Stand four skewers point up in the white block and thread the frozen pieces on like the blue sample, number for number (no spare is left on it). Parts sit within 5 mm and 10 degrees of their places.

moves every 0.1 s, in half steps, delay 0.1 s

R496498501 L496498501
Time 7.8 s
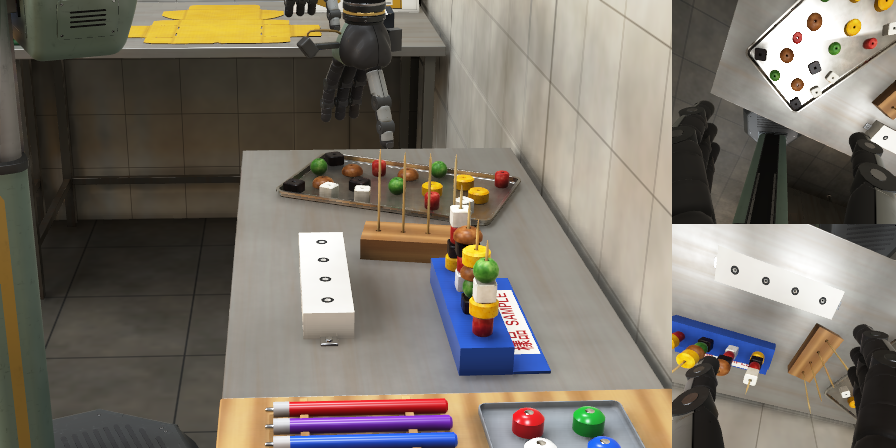C523 R512628633499600499457500590126t500425645i523574647m500574647r477574647e453529597 L494611751500600500543500410126t500576645i523426647m500426647r477426647e437523798

Ri500503499r500503499
Ri500511495r500511495
Ri500517491r500517491
R498498500i500520489r500520489
hold
Ri500513491r500513491
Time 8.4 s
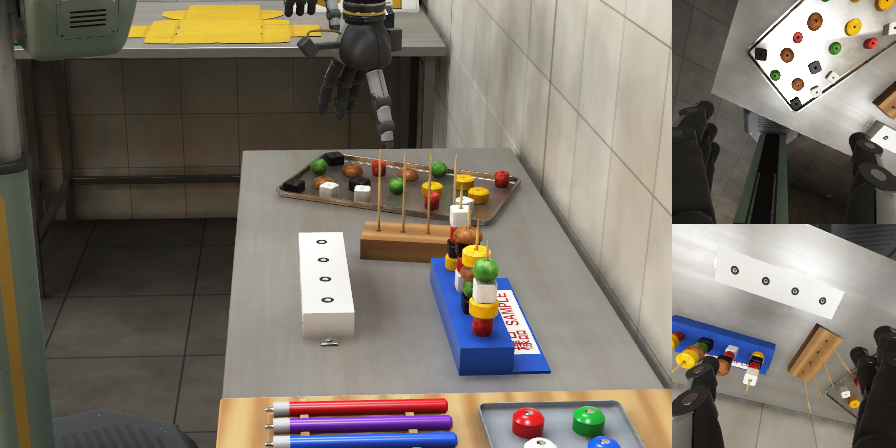C523 R512628633499600499457500590126t500425645i523592638m500574647r477592638e453529597 L494611751500600500543500410126t500576645i523426647m500426647r477426647e437523798

Ri500507494r500507494
hold
Rt500497499i500504496m500499500
Rt500498498i500506494m500496500r500496503
Rt500505501m500482505r500489508
Rt500526508m500480505r500493505
Rt500529508i500506495m500480504r500485509
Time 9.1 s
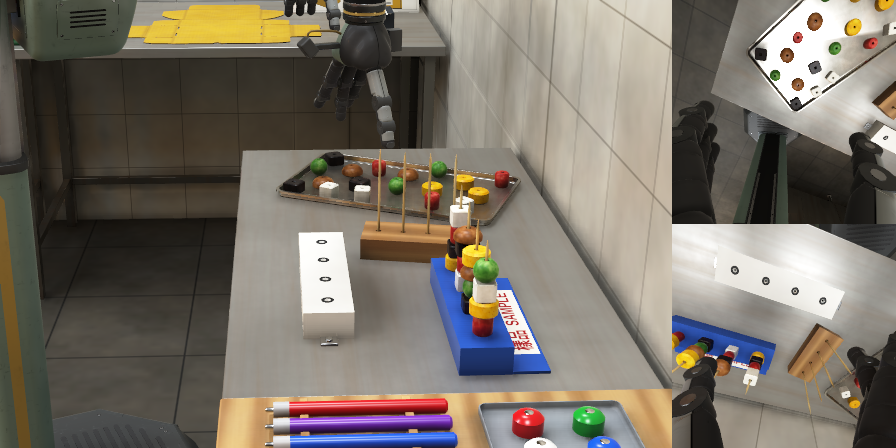C523 R512628633499600499457500590122t500425645i523600631m500565649r477590639e453529597 L494611751500600500543500410126t500576645i523426647m500426647r477426647e437523798

Rt500527507m500480503r500488507
Rt500518503i500504496m500480501
Rt500512501i500500499m500480500
Rt500509500m500485499r500498501
Rt500509499m500489498r500498501
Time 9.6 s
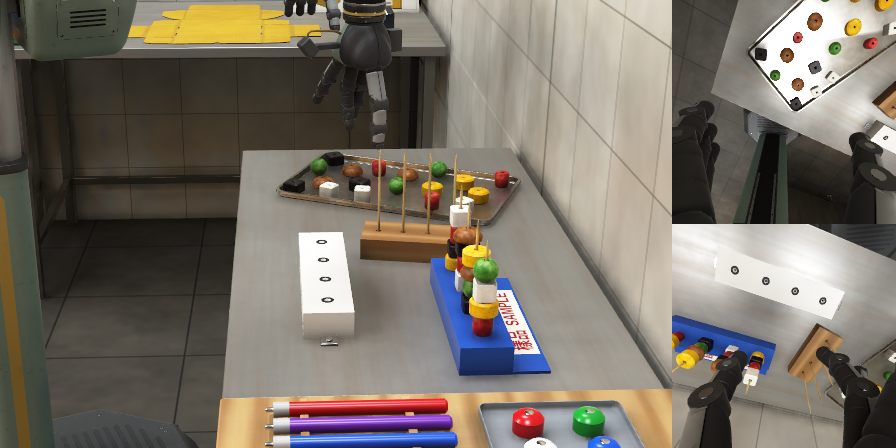C523 R512628633499600499457500590067t500454653i523604627m500538652r477576647e453529597 L494611751500600500543500410126t500576645i523426647m500426647r477426647e437523798

Rt500510498m500492498
Rt500511497i500501500m500493497
Rt500511496m500494497
Rt500511496m500494497r500499500
Rt500511495
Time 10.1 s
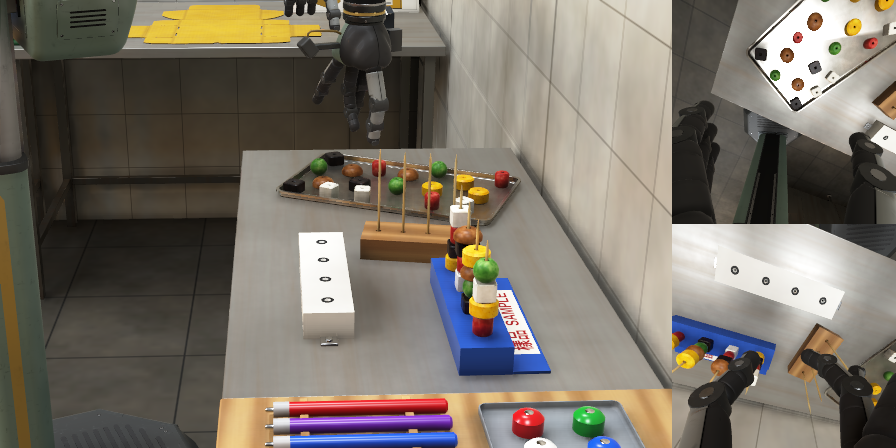C523 R512628633499600499457500590036t500469650i523605627m500523649r477575648e453529597 L494611751500600500543500410126t500576645i523426647m500426647r477426647e437523798

R496496501r500498500
R494496503r500495502
Rr500492502
Rr500492502
hold
